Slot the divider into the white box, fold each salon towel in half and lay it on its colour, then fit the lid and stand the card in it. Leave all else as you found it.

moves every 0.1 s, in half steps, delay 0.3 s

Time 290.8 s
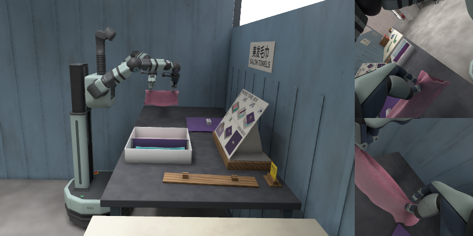C516 R492582740500600500499500600000t514533603i514549605m505537553r491536547e429533683 L450583740499600500498500600000t513465603i513449605m506462553r491464547e413525823

hold
hold
hold
B500494500
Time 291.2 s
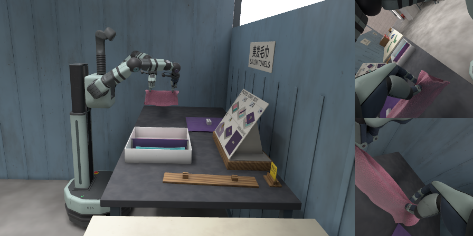C516 R492582740500600500499500600000t514533603i514549605m505537553r491536547e429533683 L450582740500600500498500600000t513465603i514449605m506462553r491464547e413525823

B500485500
B501476500
B501468499
B501459499
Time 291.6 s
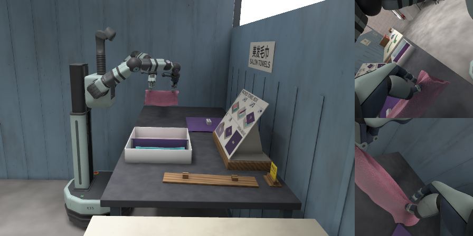C516 R492582740500600500499500600000t514533603i514549605m505537553r491536547e429533682 L450582739500600500498500600000t513465603i514449605m506462553r491464547e413525822

B501452500
B501446500
B501441499
B501437499
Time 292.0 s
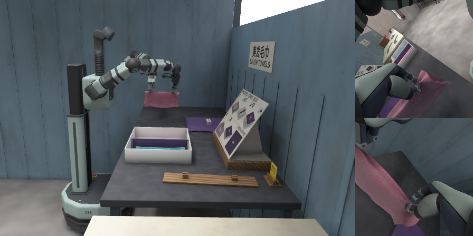C516 R493582724500600500499500600000t514533603i514549605m505537553r491536547e430533668 L451582723499600500498500600000t513465603i514449605m506462553r491464547e414525808

B501434499
B501431499
B502429499
B502429499
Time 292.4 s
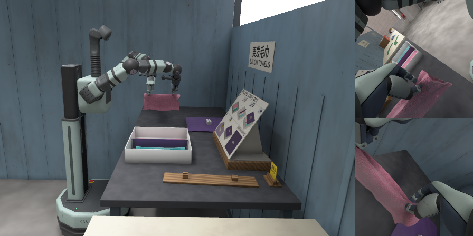C516 R494582694500600500499500600000t514533603i514549605m505537553r491536547e431533636 L452582693500600500499500600000t513465603i514449605m506462553r491464547e415525776

B501431499
B501433499
B501437499
B501441499
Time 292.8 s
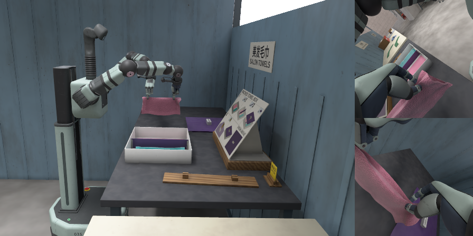C516 R495582666500600500500500600000t514533603i514549605m505537553r491536547e431533613 L453582665499600500499500600000t513465603i514449605m506462553r491464547e416525753

B501446499
B501452500
B501459500
B501467500
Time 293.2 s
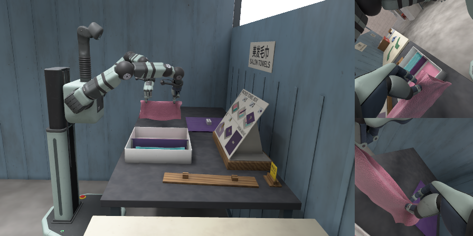C516 R495582639500600500500500600000t514533603i514549605m505537553r491536547e432533585 L453582638500600500499500600000t513465603i514449605m506462553r491464547e417525725

B501476500
B500484500
hold
hold
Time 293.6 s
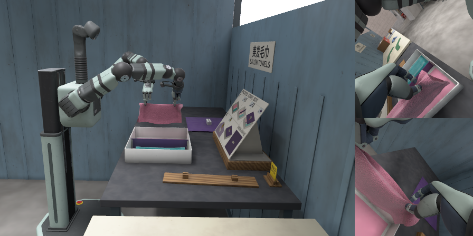C516 R496582621500600500500500600000t514533603i514549605m505537553r491536547e432533566 L454582621500600501499499600000t513465603i514449605m506462553r491464547e417525707

hold
hold
hold
hold
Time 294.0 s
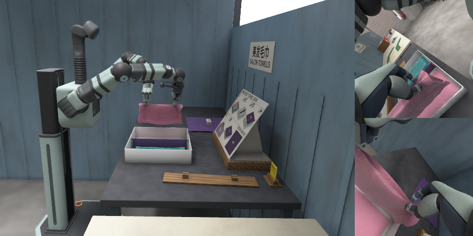C516 R496582619500600500500500600000t514533603i514549605m505537553r491536547e432533562 L454582619500600500499500600000t513465603i514449605m506462553r491464547e417525703

hold
hold
hold
hold
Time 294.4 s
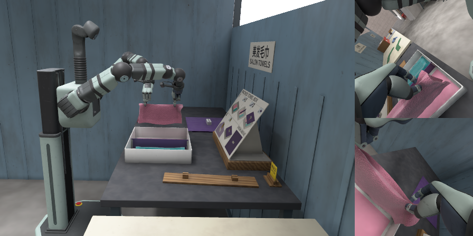C516 R496582619500600500500500600000t514533603i514549605m505537553r491536547e432533562 L454582619500600500499500600000t513465603i514449605m506462553r491464547e417525703

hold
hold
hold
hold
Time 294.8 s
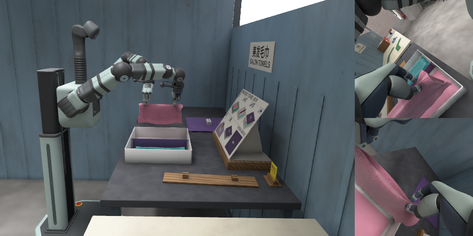C516 R496582620500600500500500600000t514533603i514549605m505537553r491536547e432533562 L454582619500600500499500600000t513465603i514449605m506462553r491464547e417525703

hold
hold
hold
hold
